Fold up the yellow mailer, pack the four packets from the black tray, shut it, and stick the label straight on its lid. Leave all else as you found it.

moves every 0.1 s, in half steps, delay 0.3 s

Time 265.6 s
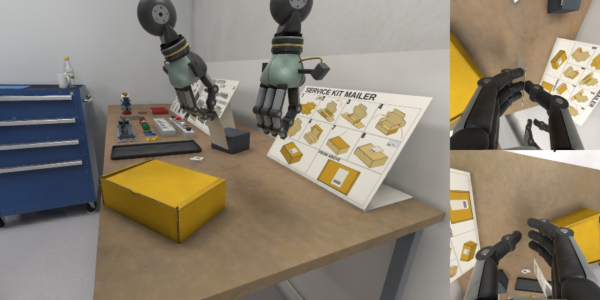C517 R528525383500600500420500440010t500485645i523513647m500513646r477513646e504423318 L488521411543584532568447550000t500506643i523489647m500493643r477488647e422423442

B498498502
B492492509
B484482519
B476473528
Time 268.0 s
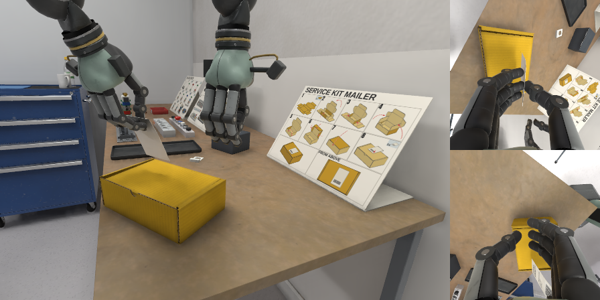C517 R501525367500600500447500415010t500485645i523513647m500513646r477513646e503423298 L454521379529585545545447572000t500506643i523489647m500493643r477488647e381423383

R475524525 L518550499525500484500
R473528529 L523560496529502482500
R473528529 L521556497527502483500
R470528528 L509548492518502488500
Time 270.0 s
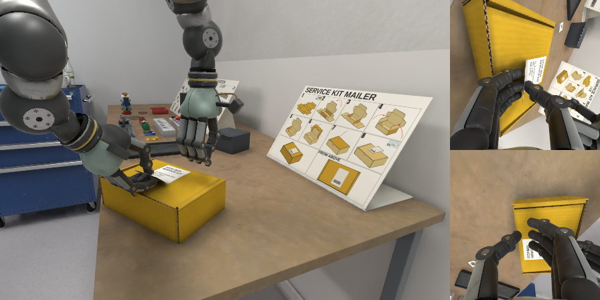C517 R487542384500600500446500416010t500485645i523513647m500513646r477513646e489437315 L458550376541567562536426556000t500506643i523489647m500493643r477488647e400447374

R432522538501500497500
R454532521
R476540506 L498498497
R493536499
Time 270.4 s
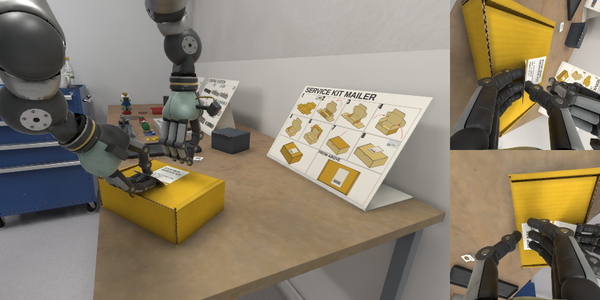C517 R475545391500600500446499416010t500485645i523513647m500513646r477513646e481441321 L457550375541567562536426556000t500506643i523489647m500493643r477488647e401447373

R497526499
R498520497
Rr500501501
Rm500500501
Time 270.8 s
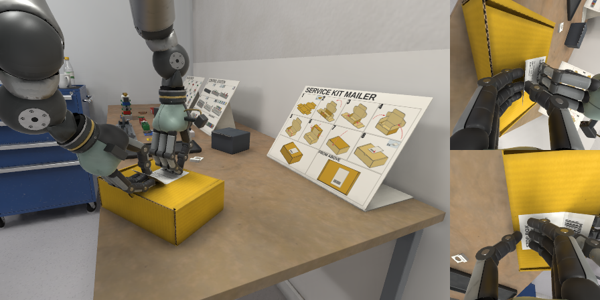C517 R470552393501600500446500416009t500486644i523513646m500513646r477513646e474447325 L457549375541567562536426556000t500506643i523489647m500493643r477488647e401447373

Rt500498501
Rt500498502
hold
hold
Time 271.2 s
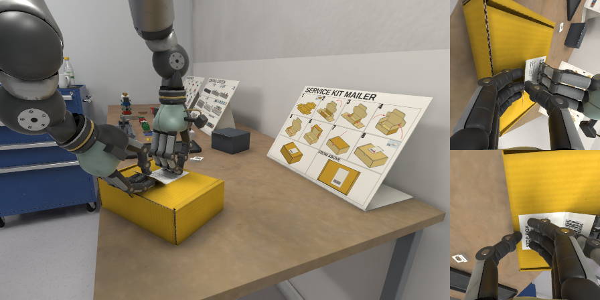C517 R470552393501600500446500416009t500486644i523513646m500513646r477513646e474447325 L457550375541567562536425556000t500506643i523489647m500493643r477488647e401448373

Rt500497502 Lt500517501m500501500
Rm500500501r500501502 Lt500514499
Rt500496502 L499498498t500512498
Lt500517500m500499500
Rt500496502 Lt500510502
Lt500506502
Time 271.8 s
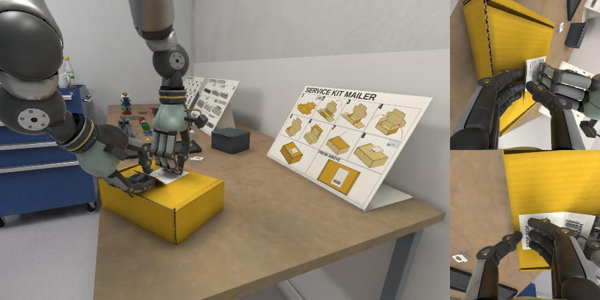C517 R470552394501600500446501416009t500487644i523513646m500513646r477513646e474447325 L457550375541567562536426556001t500514644i523489647m500494643r477488647e401448373

Rt500495502
Rr500502501 Lt500499501
hold
hold
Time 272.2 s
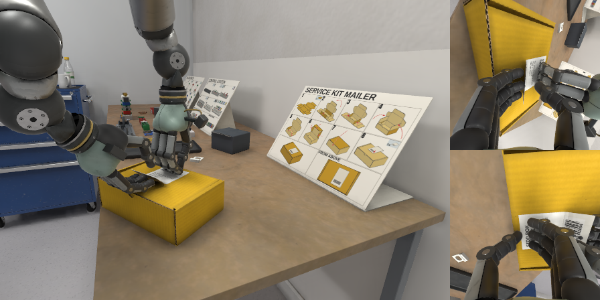C517 R470552393500600501446501416009t500486645i523513647m500513647r477513647e474447325 L457549374541567562536426556015t500526644i523489647m500493644r477488647e401448373

hold
Rt500494502
hold
Rr500503502
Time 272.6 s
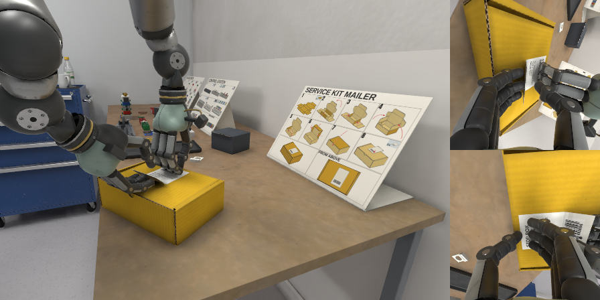C517 R470552393500600501446501416009t500486645i523513647m500513647r477513647e474447325 L457549374541567562536426556015t500525645i523489647m500493644r477488647e401448373

L501500502
Rt500494503
Rt500493503m500501501
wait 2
Rr500504502 L491500489
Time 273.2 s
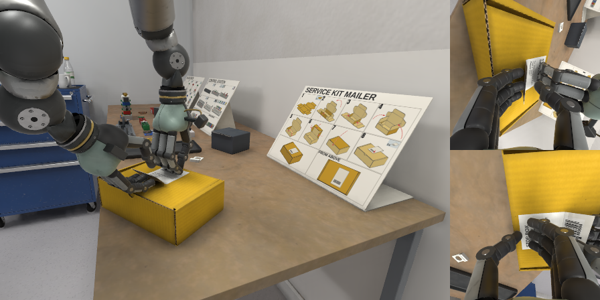C517 R470552393500600501446501416009t500486645i523513647m500513647r477512647e474447325 L457549375541567562536426556014t500525645i523489647m500493644r477488647e401448373

L483498478
Rr500504502 L475496468
Rt500492503m500501501r500504501 L467488466498500501500e511492487
Rt500493503 L447472479491500505500e496446500
Rt500502499r500500501 L429454503485500511500e457422533
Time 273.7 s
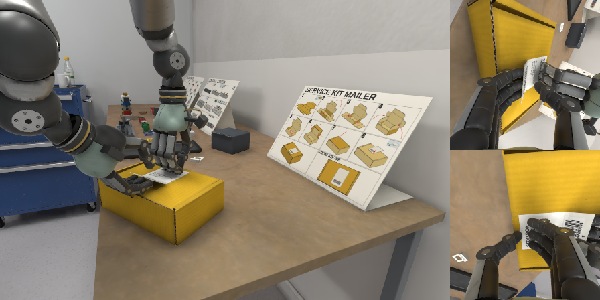C517 R470552394500600500446500416009t500486645i523513647m500513647r477513647e474447325 L456550373541567563536425556018t500525645i523489647m500489646r477488647e401448373

Rt500505498r500498501 L418444521482500512500e417420560
Rm500499501r500499501 L418442534482500512500e387436572
Rr500500502 L423444547480500513500e354448579
Rm500502501 L428446559478500514500e337450568
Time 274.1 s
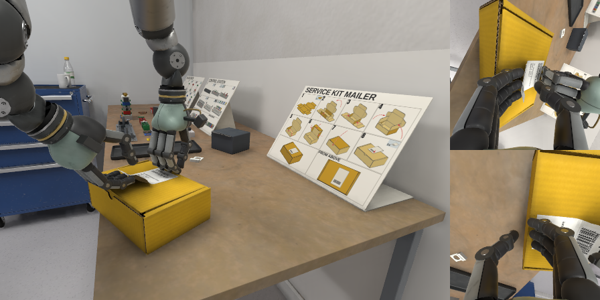C517 R469551393499600500446499416016t500480647i523513647m500514647r477516646e474447326 L446545371538571559538430560018t500525645i523489647m500489646r477488647e399440375

Rm500504501r500502503 L431448569477500513500e330454549
Rr500503504 L434448574476500514500e333462529
Rm500506501r500504504 L434448574476502514500e348474512
Rm500507502r500505505 L440450568477502513500e375480499
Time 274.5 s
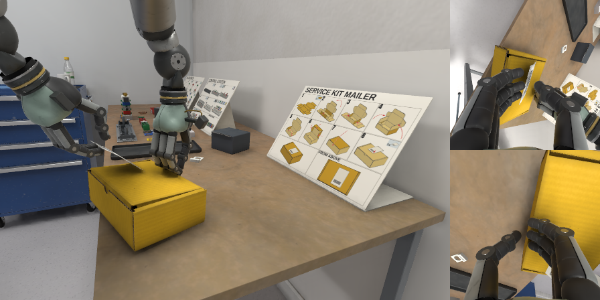C517 R470552394499600500446500416007t500484645i523513647m500510646r477512645e474448325 L429533381531582548544443569014t500525645i523489647m500493644r477488647e370427390

Rm500507502 L463470544
Rr500506505 L488490516496500505500
Rm500507503r500507505
hold
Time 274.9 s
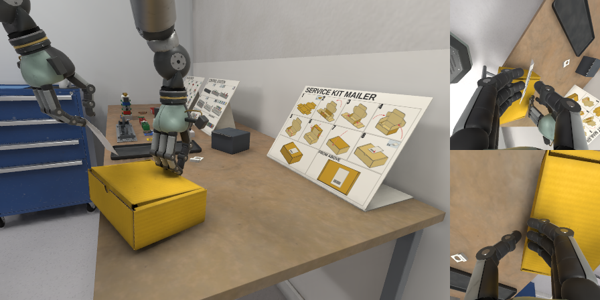C517 R470552393499600501446500416008t500485645i523513647m500510645r477511645e475448325 L414522396522592533550460577014t500525645i523489647m500493644r477488647e337420393

hold
Rm500507502r500507504
Rr500507504
hold
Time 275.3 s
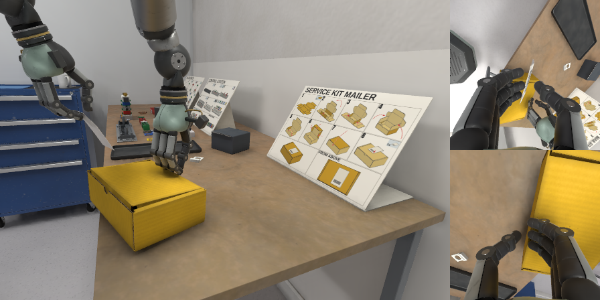C517 R470552394499600501446500416010t500485645i523513647m500512646r477512646e475447325 L413521398520593531550463578014t500525645i523489647m500493644r477488647e335420393

Rm500505502
hold
R502520495
R500502491m500503502
